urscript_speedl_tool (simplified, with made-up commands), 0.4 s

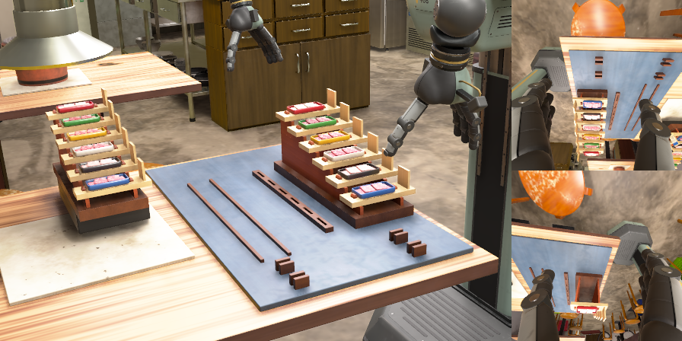R -27 383 1863, 15 97 -21, 80 0 59, 126, tips 0 -75 145, 23 74 147, 0 74 147, -23 74 147. L 279 382 1115, -10 97 24, -94 -1 -34, 126, tips 0 76 145, 23 -74 146, 0 -74 147, -23 -74 147. Base. Camera 616, -2 35 94, 100 5 0

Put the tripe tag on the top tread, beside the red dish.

halt
